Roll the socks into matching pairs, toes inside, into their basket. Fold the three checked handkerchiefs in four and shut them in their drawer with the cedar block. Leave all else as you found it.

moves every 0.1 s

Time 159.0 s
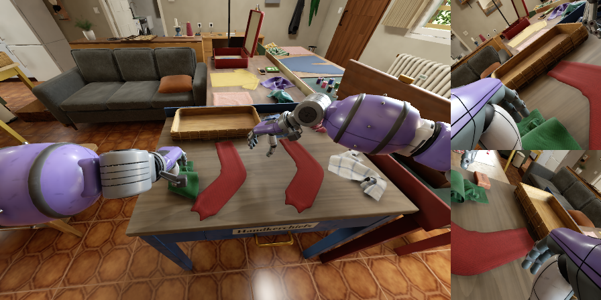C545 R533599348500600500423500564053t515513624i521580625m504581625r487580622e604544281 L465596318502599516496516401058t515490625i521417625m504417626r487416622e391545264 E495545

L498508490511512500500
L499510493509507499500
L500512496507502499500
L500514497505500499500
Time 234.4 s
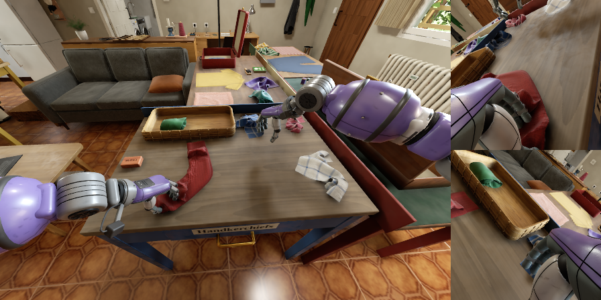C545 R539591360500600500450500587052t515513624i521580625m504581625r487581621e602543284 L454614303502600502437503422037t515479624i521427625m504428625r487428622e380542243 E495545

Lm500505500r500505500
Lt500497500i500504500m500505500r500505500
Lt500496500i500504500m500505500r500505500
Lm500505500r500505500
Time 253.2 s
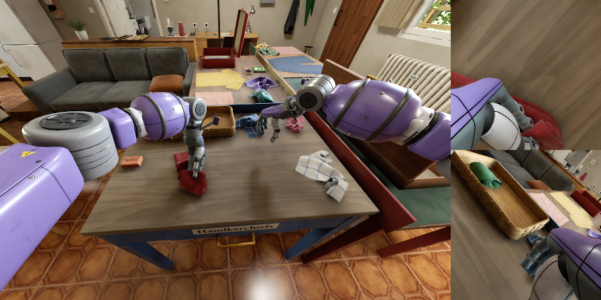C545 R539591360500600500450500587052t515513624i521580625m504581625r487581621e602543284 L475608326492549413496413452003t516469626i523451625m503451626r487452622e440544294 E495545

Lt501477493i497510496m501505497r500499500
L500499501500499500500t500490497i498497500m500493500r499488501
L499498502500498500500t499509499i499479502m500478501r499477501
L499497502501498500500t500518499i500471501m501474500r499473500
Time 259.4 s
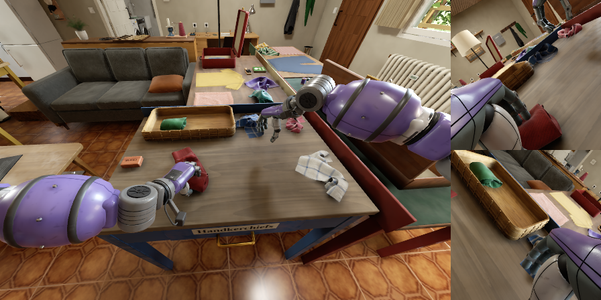C545 R539591360500600500450500587052t515513624i521580625m504581625r487581621e602543284 L473612320510594533471534411045t515483624i521423625m504423625r487423622e392548264 E495545

L501501502t500496500i500504500m500505500r500505500
L500501502i500505500m500505500r500505500
L500501502t500497500i500504500m500505500r500506500
L501501501t500497500i500504500m500505500r500506500
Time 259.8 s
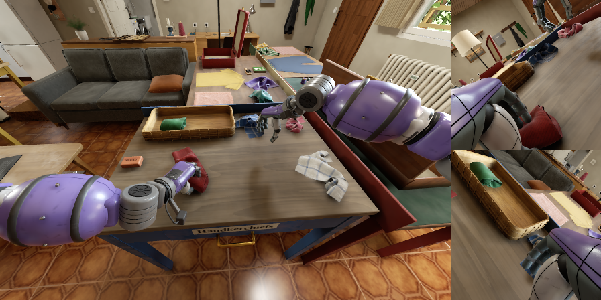C545 R539591360500600500450500587052t515513624i521580625m504581625r487581621e602543284 L473612321510594533471534411036t515480624i521428625m504428625r487429622e392548265 E495545

L501501501t500497500i500505500m500505500r500506500
L501501502t500497500m500505500r500506500
Lt500496500i500504500m500505500r500506500
L500501501t500496500i500505500m500505500r500506500
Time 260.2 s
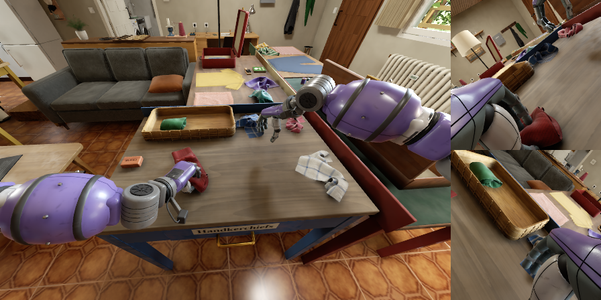C545 R539591360500600500450500587052t515513624i521580625m504581625r487581621e602543284 L474612322510594533471535411028t515476624i521432625m504434625r487435622e393548265 E495545

L500501501t500496500i500505500m500505500r500506500
L501502502t500496500i500505500m500506500r500506499
Lt500496500i500505500m500506500r500507499
L500502501t500495500i500506500m500506500r500507499
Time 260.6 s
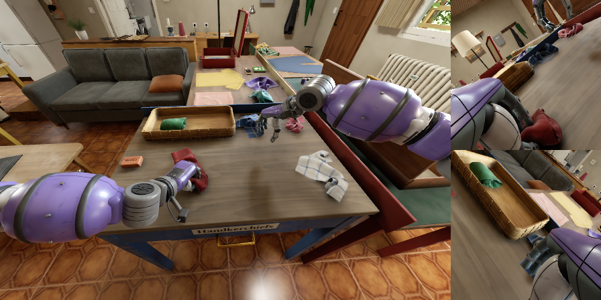C545 R539591360500600500450500587052t515513624i521580625m504581625r487581621e602543284 L474612323510594533471535411020t515473624i521437626m504439626r487442622e393549266 E495545

L500502501t500495500i500506500m500506500
L500502501t500494500i500507499m500507499r501506500
L500503501t500494500i500508499m500507499r501506500
Lt500492499i500508499m500502499r501506500
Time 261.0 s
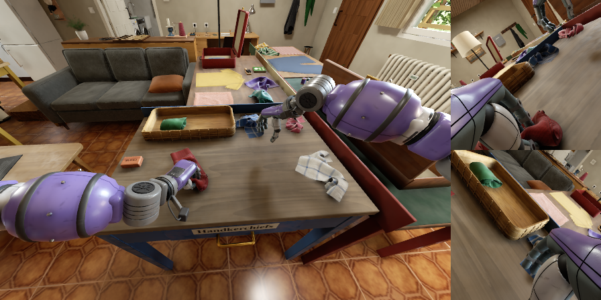C545 R539591360500600500450500587052t515513624i521580625m504581625r487581621e602543284 L474612323510594533471535411014t515471625i521441626m504443626r487446623e393548266 E495545

Lt500497499i500507499r500507499
Lt500492498i499505498m501504498r500504499
Lt501485496i499508497m501506498r501504498
Lt502478494i499511496m501508498r501504498
Lt502477493i499512495m500507497
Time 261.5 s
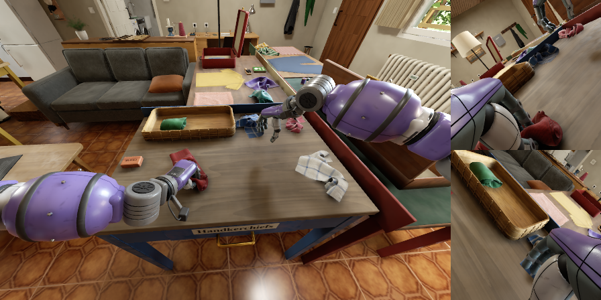C545 R539591360500600500450500587052t515513624i521580625m504581625r487581621e602543284 L474612323510594534471535411010t515468625i521443626m504444626r487449623e393548266 E495545

L500502499497499500500m500507497
L500498497491497502500m500508497r501504498
L501495496487496503500
L501493495485496504500e509478515
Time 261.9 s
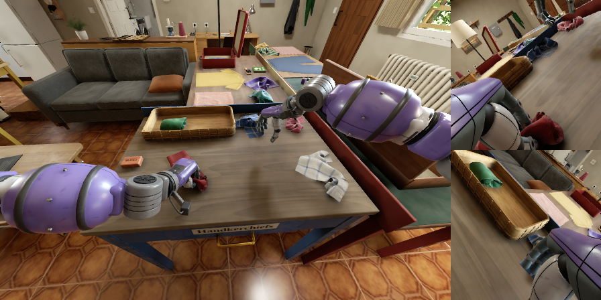C545 R539591360500600500450500587052t515513624i521580625m504581625r487581621e602543284 L474611322507597524473525407007t515467625i521444625m504445626r487450622e395545269 E495545

L501491495484496504500e511475516
L501490496485495504500
L501490497485495504500
L501492498486495503500
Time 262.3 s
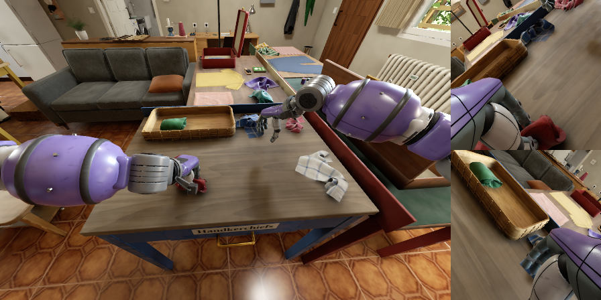C545 R539591360500600500450500587052t515513624i521580625m504581625r487581621e602543284 L474607319501600502479502402006t515467625i521445625m504446626r488451621e399536275 E495545

L501493499487494502500
L501493500487494502500
L500494500487494502500
L501495500487494501500
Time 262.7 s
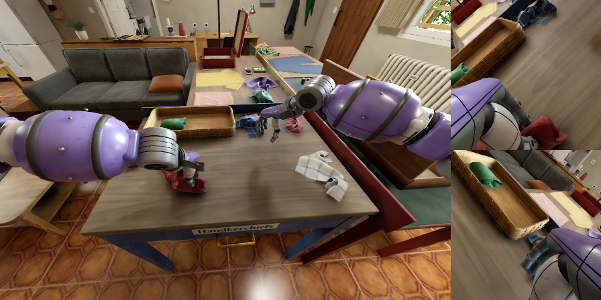C545 R539591360500600500450500587052t515513624i521580625m504581625r487581621e602543284 L475605318499599484487484402006t515467625i521445625m504446626r488451621e403531278 E495545

L501495500487494501500
L500494500487494501500e511491508
L500494500487495501500
L500495500487495502500
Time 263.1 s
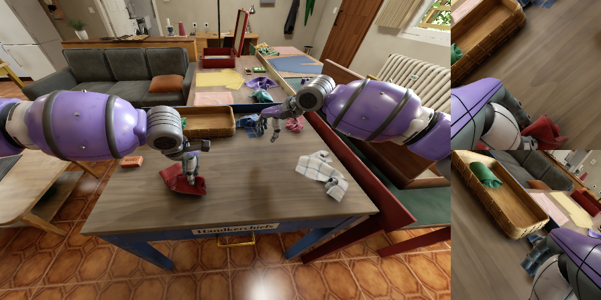C545 R539591360500600500450500587052t515513624i521580625m504581625r487581621e602543284 L475602317500594465496465406006t515466625i521446625m504446626r488451621e407528281 E495545

L500496501487494501500
L499498504487493500500
L498501506486492499500
L498503508486492498500
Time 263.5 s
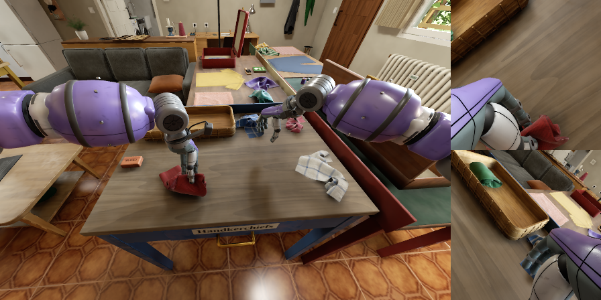C545 R539591360500600500450500587052t515513624i521580625m504581625r487581621e602543284 L475600318504583445506445417005t515466625i521446625m504446626r488452621e411529284 E495545

L498503508487492498500
L497503507487492498500
L498502507487492498500
L498503507486492498500
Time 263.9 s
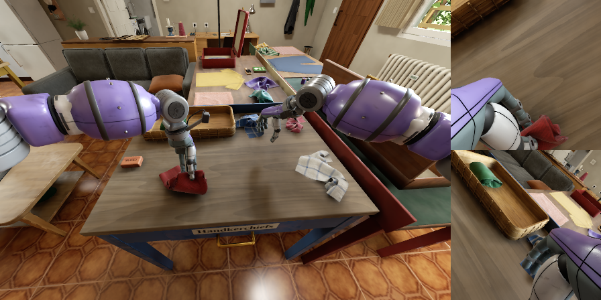C545 R539591360500600500450500587052t515513624i521580625m504581625r487581621e602543284 L474601320513572432512431429005t515466625i521446625m504446626r488452621e415533287 E495545

L497504507487492499500
L496506507491493499500i500510497
L496508508495494499500e507505503
L496509508496494499500e506505502
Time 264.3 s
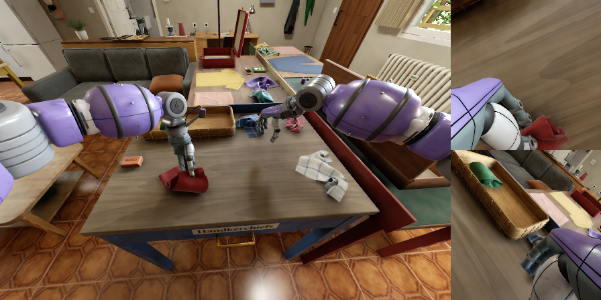C545 R539591360500600500450500587052t515513624i521580625m504581625r487581621e602543283 L473602323523560423517420443004t515466625i521447625m504446626r488452621e420536289 E495545

L496509508496494498500t502481493e506507502
L495509509496494498500m501506497
L496508508497495499500
L498505504498497500500
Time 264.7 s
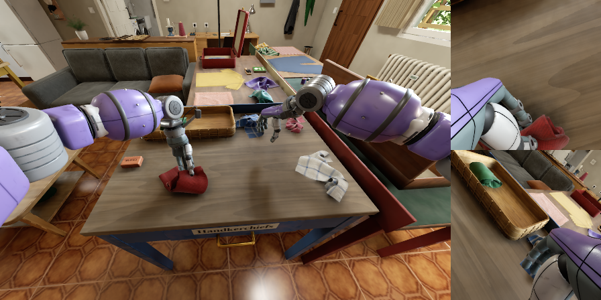C545 R539591360500600500450500587052t515513624i521580625m504581625r487581621e602543284 L471607327532554422520416450004t515466624i522447625m504447625r488452621e423540290 E495545

hold
hold
hold
L496498498501497500500
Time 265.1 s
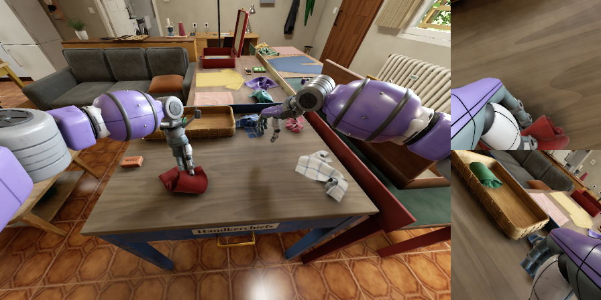C545 R539591360500600500450500587052t515513624i521580625m504581625r487581621e602543284 L471607327533553422521415451004t515466624i522447625m504447625r488452621e423540290 E495545

L493496497502493501500
L491495496502492501500
L492496496502492501500
L492496496502493501500
